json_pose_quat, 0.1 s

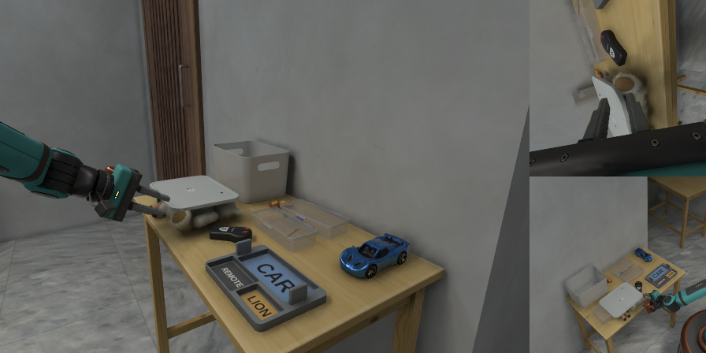R 509 -213 94, 47 -74 -47, -24 41 -88, 26. Base. Camera -204 -440 370, 96 -2 -28, -2 -100 1
{"arm": {"position": [0.509, -0.213, 0.094], "rotation": [0.148, -0.234, 0.826, -0.492], "gripper": 0.026}, "base": [0.000, 0.000, 0.000]}

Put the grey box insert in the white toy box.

{"arm": {"position": [0.472, -0.258, 0.105], "rotation": [0.129, -0.248, 0.875, -0.396]}}
